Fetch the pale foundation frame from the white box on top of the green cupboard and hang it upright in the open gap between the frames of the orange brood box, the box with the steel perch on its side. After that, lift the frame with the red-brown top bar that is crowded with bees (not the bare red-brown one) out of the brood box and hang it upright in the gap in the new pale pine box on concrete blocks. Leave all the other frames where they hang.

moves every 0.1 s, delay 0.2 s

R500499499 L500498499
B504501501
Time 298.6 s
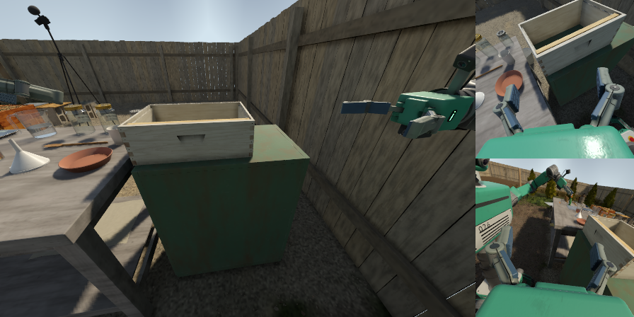C531 R557522317401507489489503599116e658524252 L400518330521550584598495478116e341528225

B513505503
B526509506
R498499502 B538514509
B548518511
L496501500 B556521513
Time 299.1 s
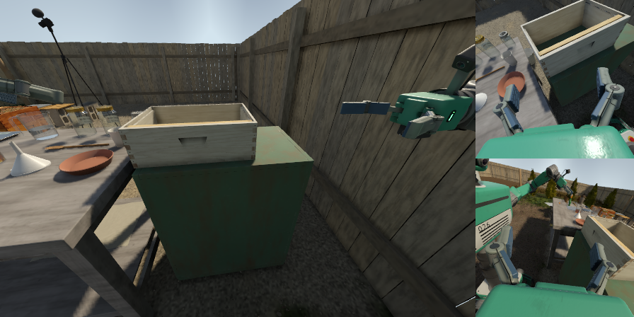C531 R557523317401507489489503599116e656523253 L400517330521550584598496479116e339528226

B561522514
B562523515
B560522514
B555519513
B547516511
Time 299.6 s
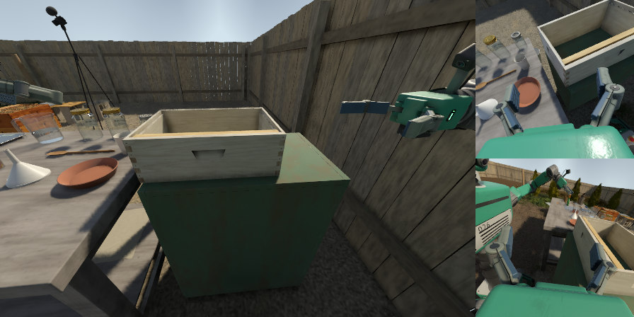C531 R557522317401507489489504599116e658523252 L400518330521550584598495478116e340528224

B536513509
B524509506
B511504503
hold
hold
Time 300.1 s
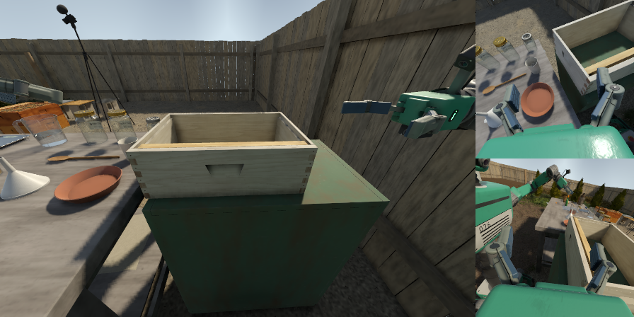C532 R557522316401507489489504599116e659524251 L400518329521550584597495478116e342528224

hold
hold
hold
hold
hold
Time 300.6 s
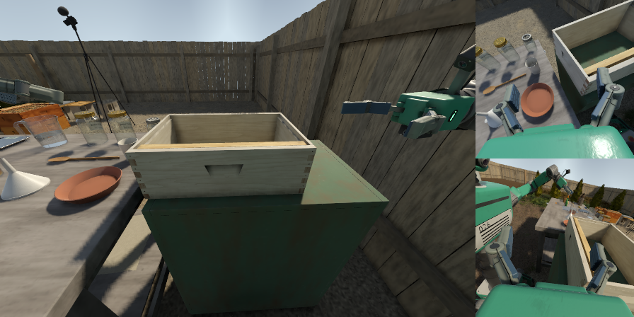C531 R557522317401507489489504599116e658523252 L400518330521550584598495478116e341528225

hold
hold
hold
L502498500499501501500
L504499503498502503500
L507499508497504505500
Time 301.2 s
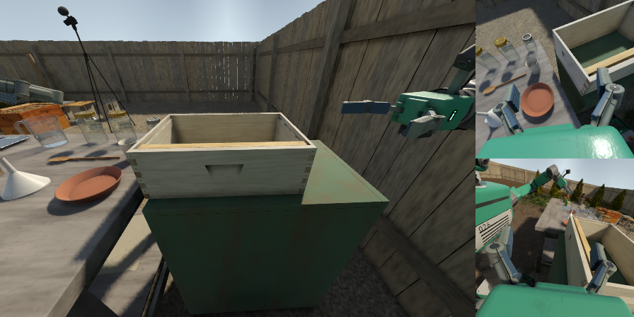C531 R557522317401507489489503599116e658524252 L400518330521550584597495478116e341527225

L512499511495506507500
L516499514494508509500
L522500517493511511500e513475528
L527501519492513511500e518474535
L533502520491515512500
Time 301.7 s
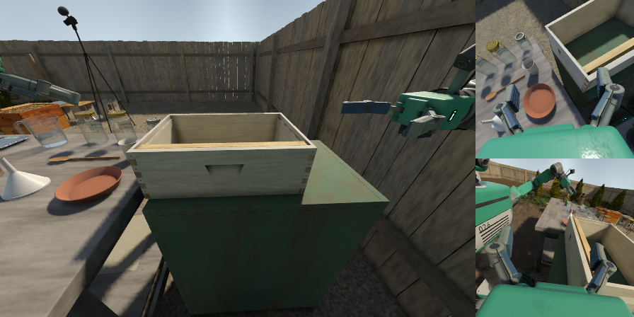C531 R557522317401507489489503599116e658524252 L407518337524561576594506466116e345517234

L539503520491517512500
L546504520491520511500
L552506519491522510500
L557508517491523509500
L561509514492524508500
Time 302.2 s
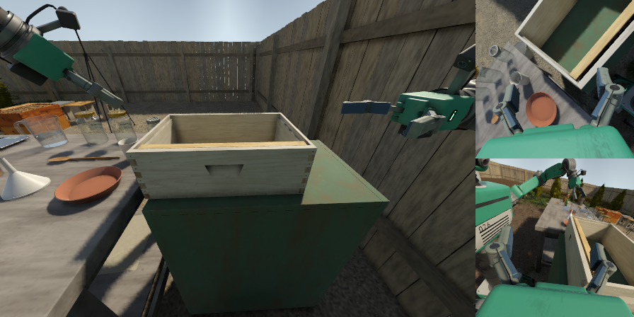C531 R557522317401507489489503599116e658524252 L428521348531578555576515436116e359503255

L564510510492524506500
L565512506493524504500e548493542
L564513503493524502500e548496537
L560512500494523500500e546500533
L555511497495521499500e542504529
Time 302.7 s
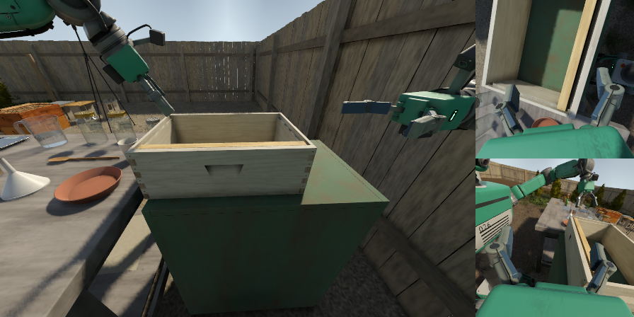C531 R557522316401507489489504599116e658524252 L460527353540588527540509409116e382498277

L549510494496518498500e537506525
L542508493497515498500e532507520
L533506494497512498500e527506515
L523504495498509498500e521505511
L513502496499505498500
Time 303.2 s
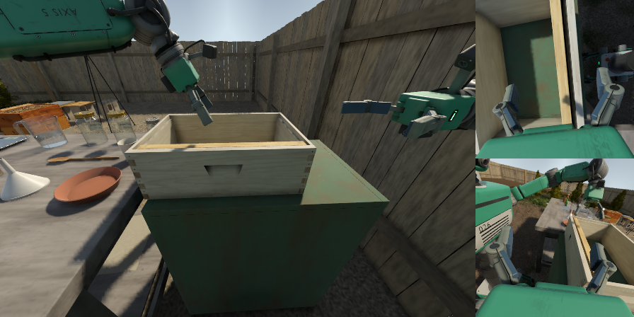C531 R557522316401507489489503599116e657524252 L485533352547588506511501401116e400500288

L505500497
hold
hold
hold
hold
hold
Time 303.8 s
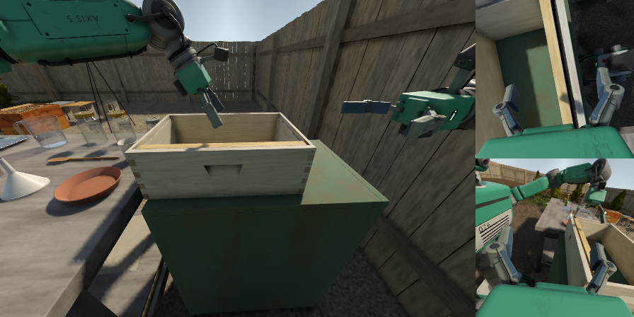C531 R556522316401507489489503599116e657523252 L489534351549587503506500400116e402501290

L497498497
hold
hold
L499498498500501500500
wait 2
L499503499495500500460
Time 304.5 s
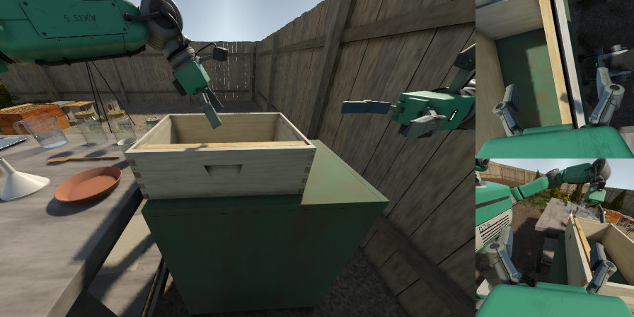C531 R557522316401507489489503599116e657523252 L488534351549587503505500400116e402500290

L499509500490500499460
L500513501486500499460
L501514501485500499460
L501514500484500499460
L500515500484500499464
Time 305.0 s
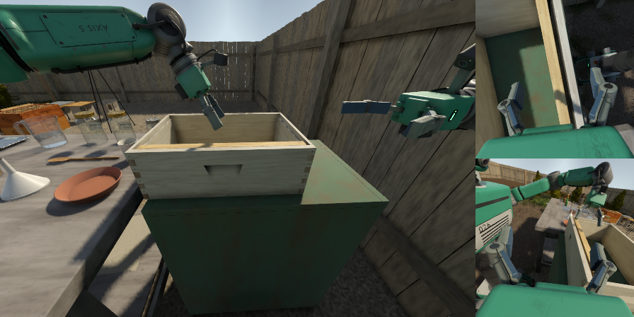C531 R557522316401507489489504599116e657523251 L488538351550586490505485401079e406506294

L500515500484500499500
L500514500485500500500e521526513
L500511500489500500500e518523511
L499509499493500500500
L499507499
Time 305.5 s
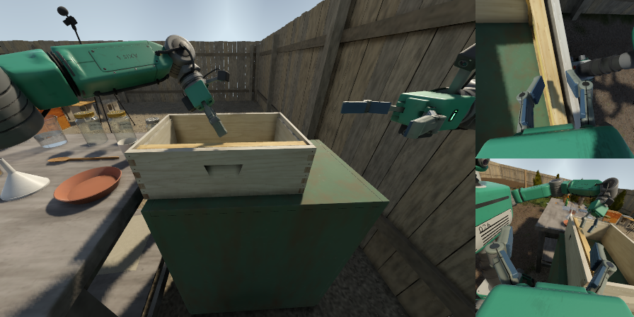C531 R557522316401507489489503599116e657523251 L489546352551579467505459409040e414516300

L499507498499500500500
L499508498
L499508499
L498508499
L499508498
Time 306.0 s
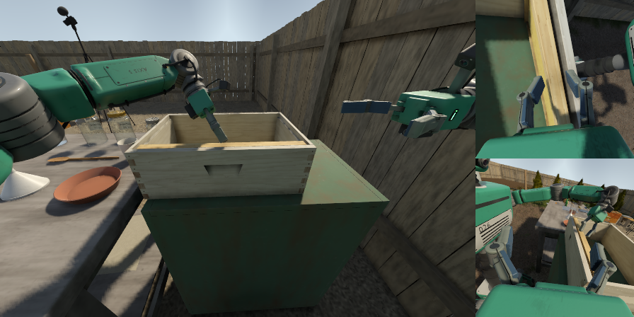C531 R556522316401507489489503599116e657523251 L489550352551578463505454411040e414519301

L499507499
L499506501
L498504502501500500500
L498503503504500500500
L498500501509500500500
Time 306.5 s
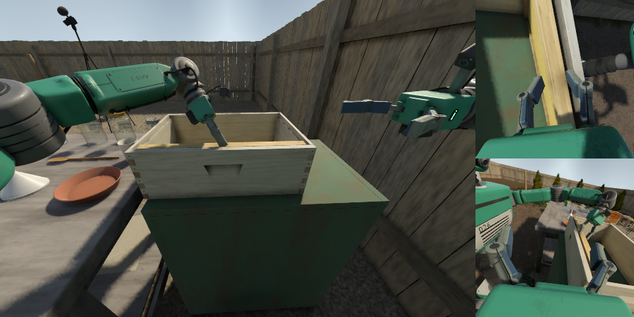C531 R556522316401507489489503599116e657523252 L489554353551578463505454411040e414521302

L498498499514500501500
L497497499518500501500
L497496499519500501500
L497496498519500501500
L497496498519499500497
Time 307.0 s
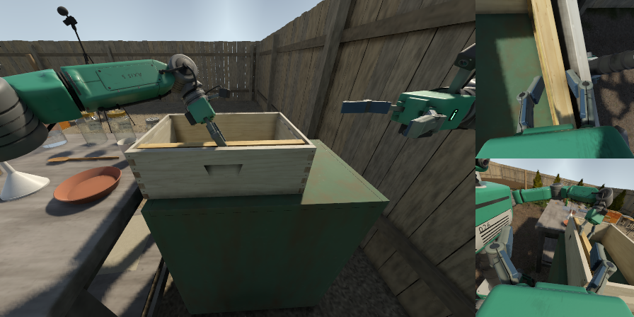C531 R556522316401507489489503599116e657523251 L488555353550584480505474404040e405516298

L498496498515500500500
L498496498510500500500
hold
hold
L499499499500500500500
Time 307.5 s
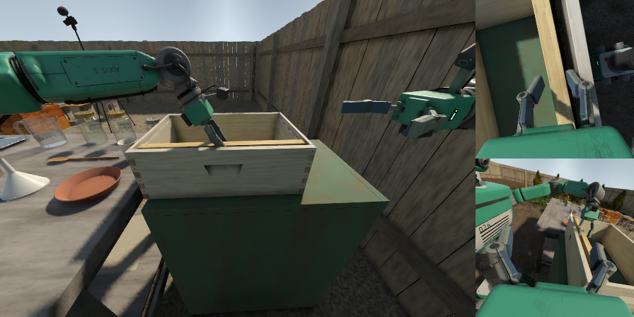C531 R557522316401507489489503599116e657523252 L488553353549587502506500400037e398512294

L499499499500500500463
L499500500
hold
hold
hold
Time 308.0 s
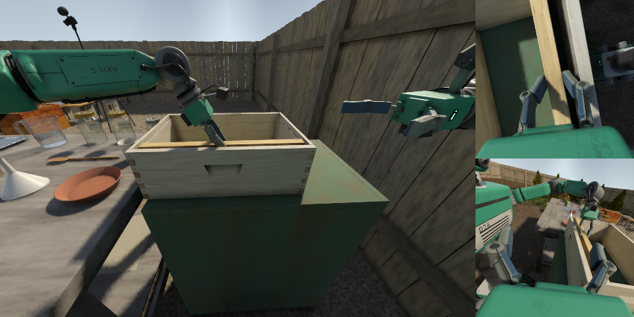C531 R557522316401507489489503599116e657523252 L488553353549587502506500400028e399512294

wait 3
L499489499
L499477499
L499465499
L499459498
L499450498
L500444498
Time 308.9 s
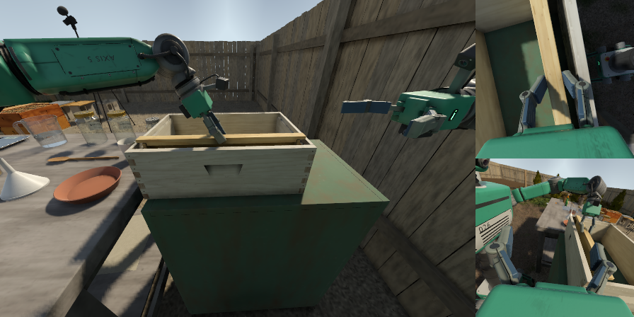C531 R557522316401507489489504599116e657523251 L488544353549587502506499400028e401507293

L500440498
L499440498
L498440498
L496443498501499500500
L489456498501494500500
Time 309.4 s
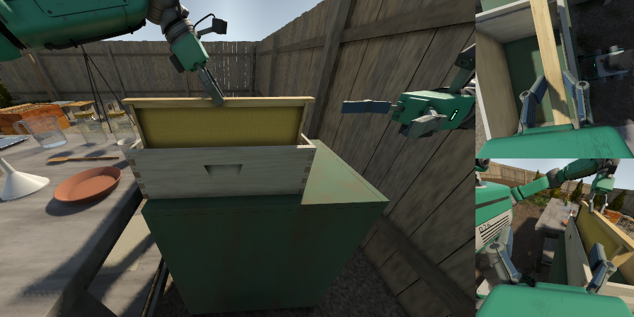C531 R557522316401507489489503599116e657523251 L488516353548587502506499400028e411496290

L480471497501488499500
L470486497500484499500
L465495497500482499500e469491485
L464499497500481500500e468492484
L465500496500480500500e470494484
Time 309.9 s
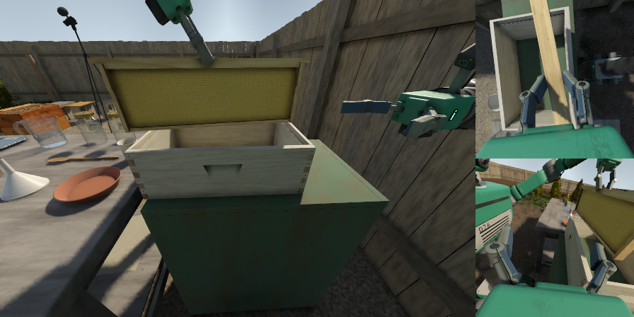C531 R556522316401507489489503599116e657523252 L479500353547587511523500403028e406490283

L466500496500480500500
L466500496500481500500
L465499496500481500500
L465499496500481500500
L465499496500481500500
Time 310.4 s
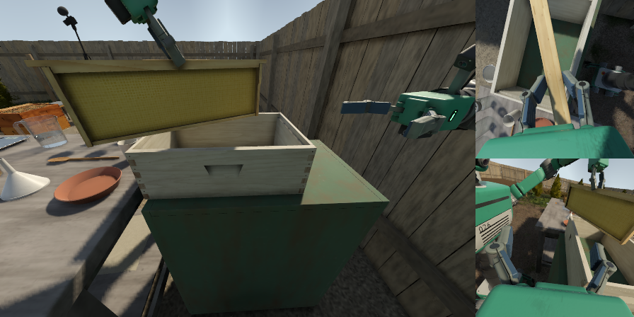C531 R557522316401507489489504599116e657524252 L462501352541587527556500417028e390487273

L465500497500481500500
L465500497500481500500
L465500496500480500500
L465499495500480500500
L466499496500481500500
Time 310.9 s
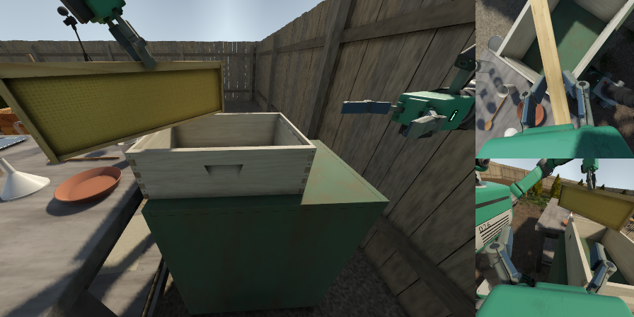C531 R557522316401507489489503599116e657524252 L445502351529587540581500441028e381485264

L465499496499481500500
L465500496499481500500
L465500496500480500500
L465500496500480500500
L466499496500481500500
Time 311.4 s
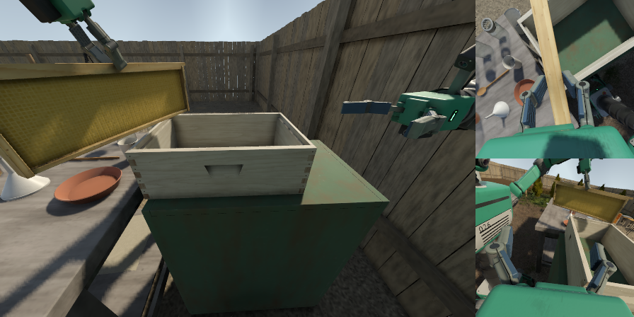C531 R557522316401507489489504599116e658524252 L427503349514587547596499473028e375484256

L468499496500483500500
L475500496500486501500
L482500497500490501500
L491498498
hold
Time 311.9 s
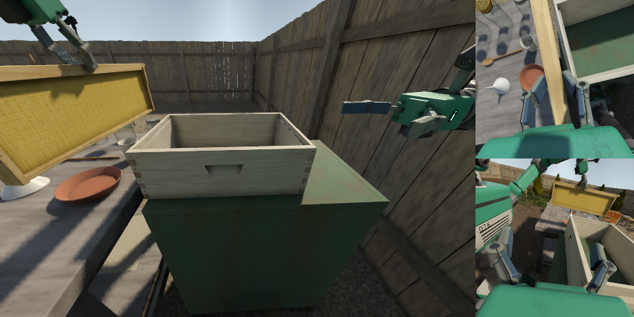C531 R557522316401507489489503599116e658524252 L412504348498587548600500503028e373484251

hold
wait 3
L500499498
hold
L500498498
hold
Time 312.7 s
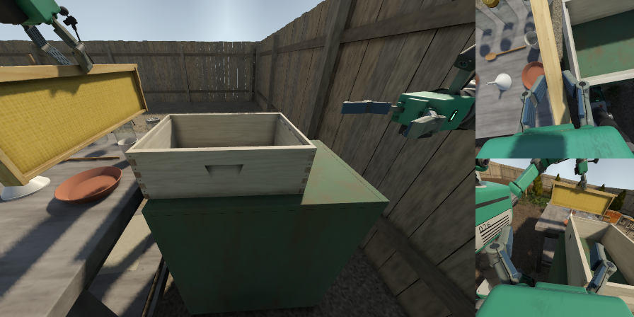C531 R557522316401507489489503599116e658524252 L411504348497587548600500505028e373484251

hold
L499498498501499500500
B500501503
B499503510
L499498499 B498505517
B497508524
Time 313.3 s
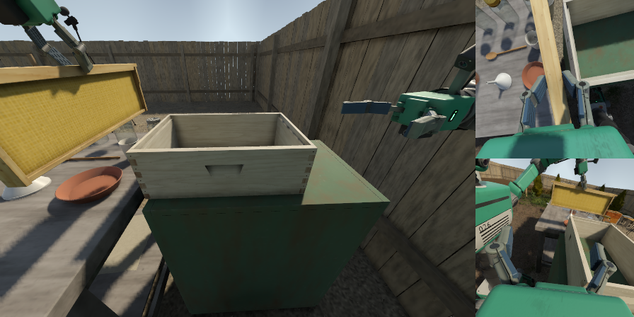C531 R557522316401507489489503599116e657524252 L411504348496587549600501506028e372483251

B497510531
B496512539
B495513545
B494515551
B493517557
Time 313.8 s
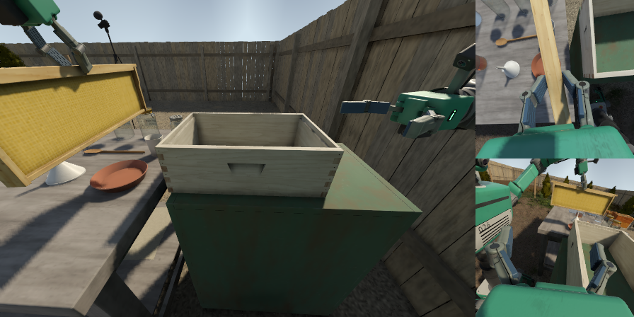C531 R556522316401507489489504599116e657523252 L411504348497587549600500506028e372484250

B492519563
B492520568
B492521572
B491522576
B490524580
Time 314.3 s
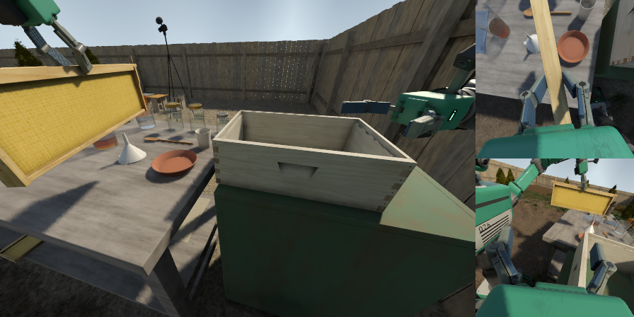C531 R556522316401507489489504599116e657523252 L411504348497587549600500506028e372484251

B489525583
B489525585
B489525588
B489526589
B489526590
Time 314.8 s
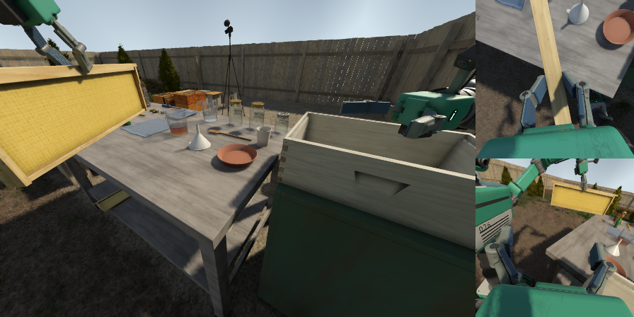C531 R557522316401507489489504599116e658523252 L411504348497587549600500506028e373483251

B490531595
B490528590
B489524585
B489524586
B489524584
